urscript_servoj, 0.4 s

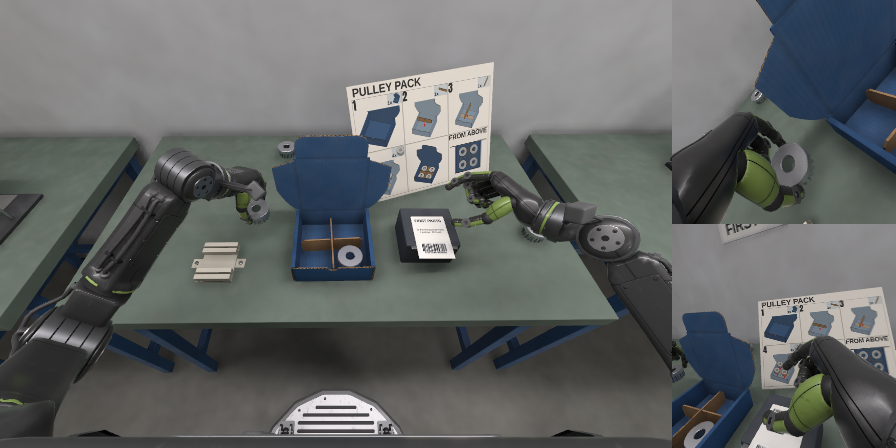R joints -1 53 1 115 92 -37 12, 467 -233 178, 20 77 -60, 94 2 35, 39, tips 15 9 124, 15 84 125, 6 44 74, -10 40 66, -21 39 59. L joints 35 33 -29 109 35 -82 21, 525 184 101, 4 -1 -100, -96 28 -4, 35, tips 15 -12 125, 15 -79 125, 6 -45 63, -10 -43 56, -22 -42 51. Torso joints 437. Base. Head 0 52. Camera 98 -1 580, 62 0 -78, 0 -100 0
servoj([-0.0181, 0.9313, 0.0258, 2.0034, 1.5990, -0.6462, 0.2166]) # right
rq_move(150) # right
set_thumb([0.015, 0.009, 0.124]) # right
set_index([0.015, 0.084, 0.125]) # right
set_middle([0.006, 0.044, 0.074]) # right
set_ring([-0.010, 0.040, 0.066]) # right
set_little([-0.021, 0.039, 0.059]) # right
servoj([0.6038, 0.5812, -0.5070, 1.8969, 0.6081, -1.4369, 0.3598]) # left
rq_move(162) # left
set_thumb([0.015, -0.012, 0.125]) # left
set_index([0.015, -0.079, 0.125]) # left
set_middle([0.006, -0.045, 0.063]) # left
set_ring([-0.010, -0.043, 0.056]) # left
set_little([-0.022, -0.042, 0.051]) # left
set_torso([0.437])
set_base([0.000, 0.000, 0.0000])
set_head([-0.0001, 0.8999])

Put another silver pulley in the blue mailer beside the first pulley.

servoj([-0.0153, 0.9306, 0.0235, 2.0009, 1.5983, -0.6468, 0.2163]) # right
set_middle([0.006, 0.043, 0.074]) # right
servoj([0.5828, 0.5336, -0.5906, 2.0791, 0.6302, -1.5301, 0.3717]) # left
rq_move(202) # left
set_thumb([0.016, -0.030, 0.122]) # left
set_index([0.017, -0.061, 0.122]) # left
set_base([0.000, 0.000, 0.0001])
